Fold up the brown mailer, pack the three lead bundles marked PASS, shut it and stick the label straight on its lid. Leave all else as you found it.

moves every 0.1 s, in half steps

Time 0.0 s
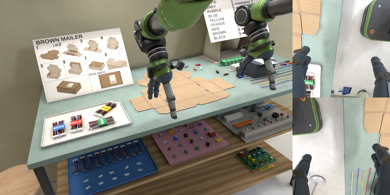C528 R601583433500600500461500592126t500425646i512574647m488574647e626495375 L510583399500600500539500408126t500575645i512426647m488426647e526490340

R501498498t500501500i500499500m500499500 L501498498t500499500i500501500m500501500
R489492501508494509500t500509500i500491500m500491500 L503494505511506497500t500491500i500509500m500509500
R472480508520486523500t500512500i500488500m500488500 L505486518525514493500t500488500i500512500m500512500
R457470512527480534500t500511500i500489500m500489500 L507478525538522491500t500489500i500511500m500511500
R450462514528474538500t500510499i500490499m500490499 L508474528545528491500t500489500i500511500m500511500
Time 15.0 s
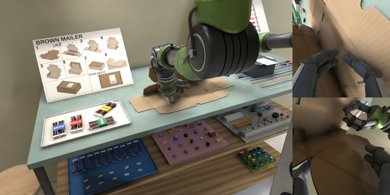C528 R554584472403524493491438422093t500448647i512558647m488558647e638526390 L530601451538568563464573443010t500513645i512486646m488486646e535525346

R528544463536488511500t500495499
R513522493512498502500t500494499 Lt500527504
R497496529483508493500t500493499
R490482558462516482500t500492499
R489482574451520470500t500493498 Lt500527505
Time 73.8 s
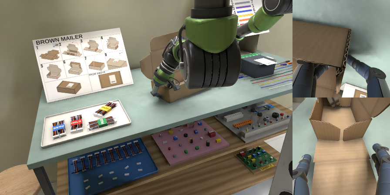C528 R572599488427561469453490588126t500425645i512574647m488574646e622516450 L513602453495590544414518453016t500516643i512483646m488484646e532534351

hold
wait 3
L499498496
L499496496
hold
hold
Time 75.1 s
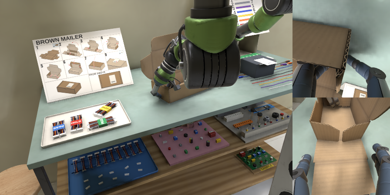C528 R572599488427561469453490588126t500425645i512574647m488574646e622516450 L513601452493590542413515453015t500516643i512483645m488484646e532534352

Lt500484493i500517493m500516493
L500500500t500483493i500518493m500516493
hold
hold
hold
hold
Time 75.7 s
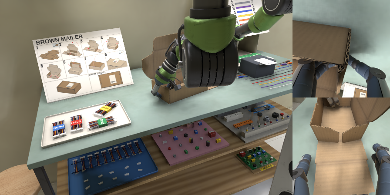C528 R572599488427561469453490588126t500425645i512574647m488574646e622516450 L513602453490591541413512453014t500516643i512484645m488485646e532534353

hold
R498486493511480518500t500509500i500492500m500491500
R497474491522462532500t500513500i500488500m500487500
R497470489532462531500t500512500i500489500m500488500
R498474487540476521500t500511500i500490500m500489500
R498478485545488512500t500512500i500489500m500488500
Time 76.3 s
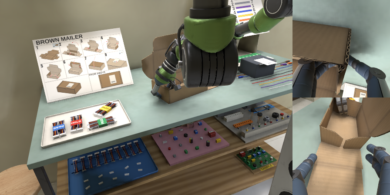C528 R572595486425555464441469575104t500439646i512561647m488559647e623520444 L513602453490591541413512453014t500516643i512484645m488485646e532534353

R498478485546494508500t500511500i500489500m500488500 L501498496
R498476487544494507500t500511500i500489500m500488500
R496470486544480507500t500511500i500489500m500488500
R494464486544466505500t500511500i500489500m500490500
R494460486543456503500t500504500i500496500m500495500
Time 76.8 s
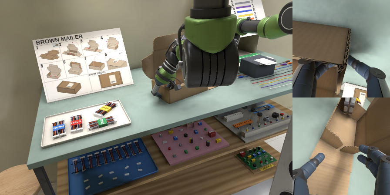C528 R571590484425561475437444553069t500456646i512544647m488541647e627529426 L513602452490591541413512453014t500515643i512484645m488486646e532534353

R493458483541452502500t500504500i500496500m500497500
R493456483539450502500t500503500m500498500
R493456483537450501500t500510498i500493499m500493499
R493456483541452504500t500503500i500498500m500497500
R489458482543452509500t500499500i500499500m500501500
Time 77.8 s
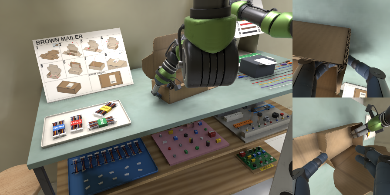C528 R563574476434568469439427469060t500461645i512538647m488538646e628532412 L513602452490591541413512453013t500515643i512484645m488486646e532534353

R390492464504486535500
R384496462501486536500
R380496461501486536500
R380496461501486538500
R380496463501488538500
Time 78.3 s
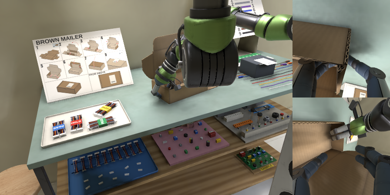C528 R538573468423551462463415462060t500461645i512538647m488538646e624532412 L513602453490591541413512453013t500515643i512484645m488486646e532534353

R380496463501488538500 Lt500484494
R380498463499488535500
R384500462500488534500
R391506460500490527500
R406514460
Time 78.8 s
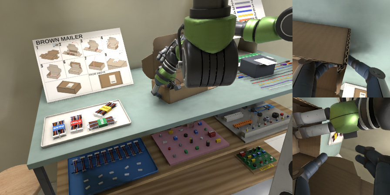C528 R513572460417531454489409459060t500461645i512538647m488538646e616530416 L513602453490591541413512453013t500515644i512485645m488486646e532534353

R422518461500498508500
R452516472
hold
R494502494
hold
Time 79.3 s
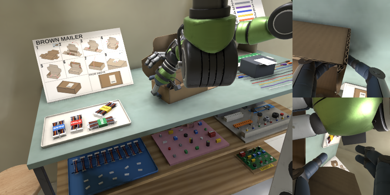C528 R502575456416528453492409459060t500461645i512538647m488538646e611528418 L513602452490591541413512453013t500515644i512485645m488486646e532534353

R501498498
hold
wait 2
R504498499
hold
hold
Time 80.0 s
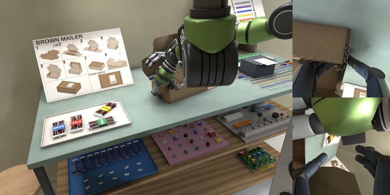C528 R503575456416528453492409459060t500461645i512538647m488538646e612528418 L513602452490591541413512453013t500515644i512485645m488486646e532534353

hold
R503502499
R502510501
R504520501
R504524501 Lt500485494i500518492m500516493
R506524500
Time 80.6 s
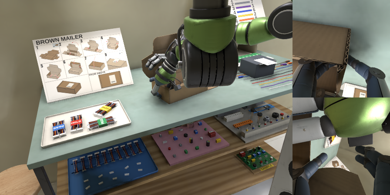C528 R503578456416528453492409459060t500461645i512538647m488538646e611528418 L513602452490591541413512453013t500515644i512485645m488486646e532534353

R504522499
R506522500
R504524499500500500500t500494501
R505526497t500490501 Lt500483494
R505524497t500486501
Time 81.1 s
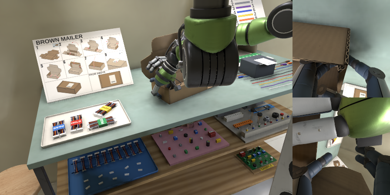C528 R503580457416528454493409458048t500473644i512538647m488538646e611528419 L513602452490591541413512453009t500515644i512488645m488489645e532534353

Rt500482501
Rt500478501 Lt500483493i500515493m500514494
Rt500475501
Rt500472501
Rt500470501 Lt500484493i500514493
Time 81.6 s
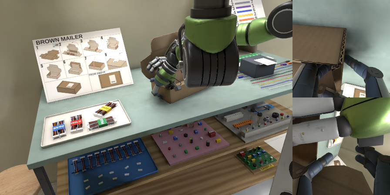C528 R504581457416529454492410458048t500473644i512538647m488538646e611528419 L513602452490591541413511453004t500512644i512491644m488491644e532534353

Rt500468500
Rt500466500
Rt500465499
Rt500465498
Rt500464497
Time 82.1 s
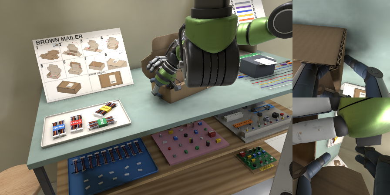C528 R504580457416530455492410457053t500468645i512538647m488538646e611528418 L513602452490591541413511453004t500512644i512491644m488491645e532534354

R502524494t500464497 Lt500485494i500513494
Rt500464496 Lt500489496i500510496m500510496
Lt500492497i500508497m500508497
Lt500494498i500507497m500507497
Rt500466496 L500496500t500494498i500506497m500506497
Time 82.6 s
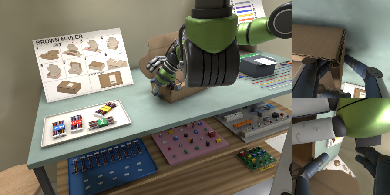C528 R504580457416530455491410457058t500463645i512538647m488538646e611528418 L513602452490591541413511453005t500513644i512490645m488491645e532534354

Lt500495498i500506498m500505498
Lt500494498
Rt500466496
Li500505498
hold
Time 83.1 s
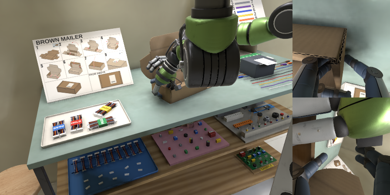C528 R504580456416530455491410457060t500461645i512538647m488538646e611528418 L514602452490591541413512453006t500513645i512490645m488491645e532534353

hold
hold
R501508496495494503500 Lt500491497i500506497m500506498
R503488497495490503500 Lt500485493i500511495m500511495
R508470500495490503500 Lt500482492i500514494m500513494
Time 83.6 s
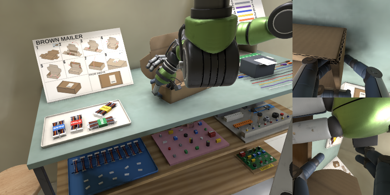C528 R503578456417530452492410457071t500450646i512538647m488538646e611528418 L513602452490591541413512453004t500512645i512490645m488491645e532534353

R520458510495492503500t500475496 L500498500m500514494
R543458522496500501500t500486497
R568464532496508499500t500497499
R591476539497514497500t500508501 Lm500515493
R603488540497522497500t500522503
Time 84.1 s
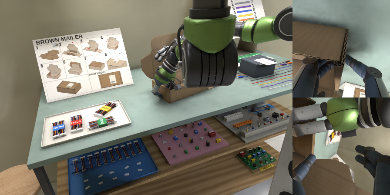C528 R515571462416529455490409460083t500438644i512538647m488538646e616530417 L513601453490591541413512453004t500512645i512491645m488490646e532534353

R610494536495534494500t500524502 L501498498500502500500
R615496527494546492500t500518501 L498500499500504500500
R619494516493556489500 L498500499500506500500
R619492508493560487500t500504500 L498500499499510502500
R615490508492562487500 L496498499499512502500
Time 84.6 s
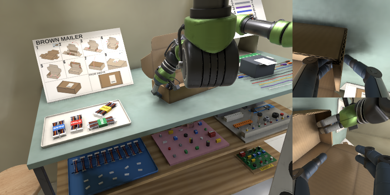C528 R539570468407534485471409471061t500460645i512538647m488538646e632534401 L513602453492591541411511457004t500512645i512491645m488491645e532534352

R607488512492564487500 L496498499500514500500
R594486521492564487500 L496500499502516501500
R583486528493564487500 L496500501502516501500
R575484536493566487500 L496500501500516500500
R568484538493562487500 L496500501500514500500
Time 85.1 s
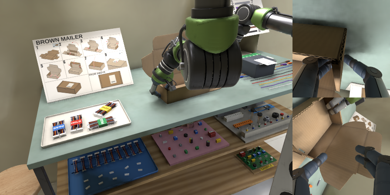C528 R557568474412543522455411492060t500461645i512538647m488538646e642533386 L512602453496591542407511466004t500512645i512491645m488491645e532534351

R548488528495544490500 L498500499500512500500
R525492514497524495500 L499500497500508500500
hold
hold
R501500498
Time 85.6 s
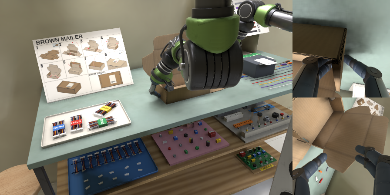C528 R563566478420547538451413504060t500461645i512538647m488538646e643533384 L512602453498591542405511471004t500512645i512491645m488491645e532534350

L501498498t500483491m500514494
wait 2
L501498498500502500500
hold
R499500497
hold
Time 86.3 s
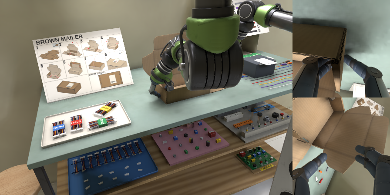C528 R563567478420547538451413504060t500461645i512538647m488538646e643533384 L512602453498591542405511472004t500512644i512491645m488491645e532534350

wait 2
Lt500487494i500510495m500510496
Lt500495498i500504499m500503499
Lt500501500i500499500m500499500
Lt500502500i500498500m500498500
Lt500503500i500497500m500497500
Lt500504500i500496500m500496500
Lt500508500i500491500m500492500
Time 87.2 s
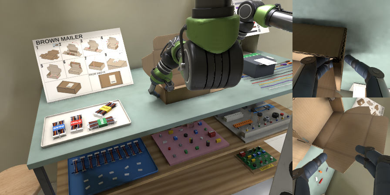C528 R563567478420547538451413504060t500461645i512538647m488538646e643533384 L512602453498591542405511472012t500516645i512487645m488487646e532534350

Lt500506501i500492501m500492501
hold
hold
hold
L501498498m500499500
L501496498
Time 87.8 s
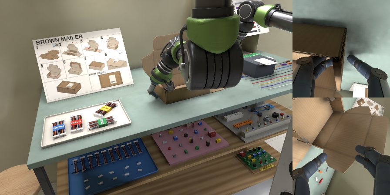C528 R563567478420547538451413504060t500461645i512538647m488538646e643533384 L512601453498591542405511472025t500522646i512480646m488479647e532534350

L501486498501498503500
L501472496501496504500
L503450497501494509500
L503430497500494513500
L507420498500492515500
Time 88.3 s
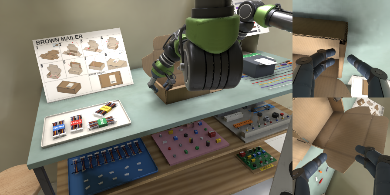C528 R563567478420547538451413504060t500461645i512538647m488538646e643533384 L512593453492590542405506469026t500522646i512480646m488479647e532534349

L512422502498492508500
L526440510493492483500
L539458523487494454500
L551472531485496435500
L556480536483498426500
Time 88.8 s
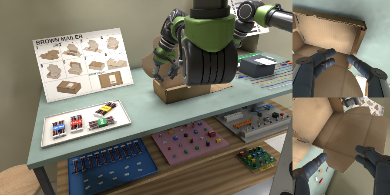C528 R563567478420547538451413504060t500461645i512538647m488538646e643533384 L519582456511593535411525463026t500522646i512479646m488479647e532534356

L556488536484498424500
L553500533485498426500
L544528528490498445500
L535556521494500467500
L524580516
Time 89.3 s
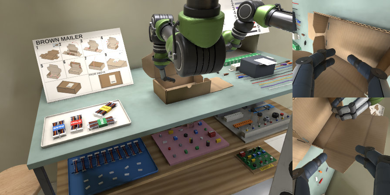C528 R563567478420547538451413504060t500461645i512538647m488538646e643533384 L530588463548583528428555459026t500522646i512479646m488479647e530534369

L518586510
L509572505
R499500502 L504552501
R493500521 L501536498
R486498544 L501528498
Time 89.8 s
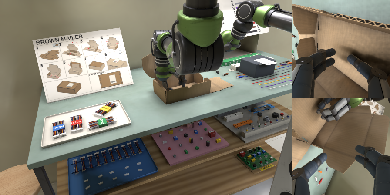C528 R562567479420547538451413504060t500461645i512538647m488538646e643533385 L531600464549583528428556459025t500521645i512479646m488479647e530533371

R481498561 L501518498
R479498567
R478498564 Lt500505501
R480498559500502500500 Lt500507502
R480498557 Lt500508502
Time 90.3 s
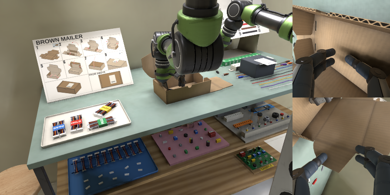C528 R558567493420547538451413504060t500461645i512538647m488538646e636534396 L531602464549583528428556459020t500517643i512479646m488479647e530533372

R483498547 Lt500510503
R496498511 Lt500511503
R515500473 Lt500512504
R538506453495498496500 Lt500513504
R560516456487496494500
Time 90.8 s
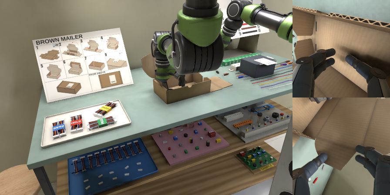C528 R560567492421548537450414505060t500461645i512538647m488538646e635534397 L531601464549583528428556459021t500518644i512479646m488479647e530533371

R577526469478496491500 Lt500514504
R588538481474496490500 Lt500515504
R588546486475494492500
R588556486482494492500 Lt500516504
R582564486487494494500 Lt500517504
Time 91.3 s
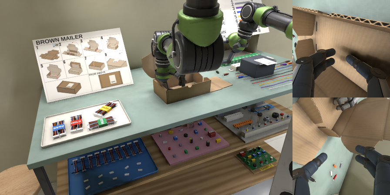C528 R576575488422557526445418516060t500461645i512538647m488538646e636534394 L531601465549583528428556459022t500519645i512479646m488479647e530533372

R580572485495494496500
R576576486498494499500 Lt500518503
R572574485500494500500
R549552490 Lt500519503
R527528494501498498500
